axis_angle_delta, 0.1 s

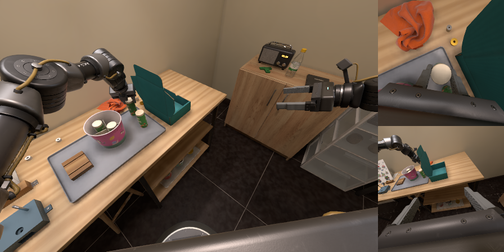R 481 -392 311, 59 67 -44, 72 -69 -8, 110. L 778 238 122, 37 3 -93, 7 -100 0, 43. Base. Camera 129 -10 616, 65 -8 -75, -13 -99 0

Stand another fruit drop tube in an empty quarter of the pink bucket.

right position: -0.1 0.0 0.1; rotation: -0.18 -0.98 0.01 0.1
left position: -0.7 0.5 5.2; rotation: 0.01 0.01 -1.00 1.0; gripper: 4.1
base: 0.0 0.0 0.0
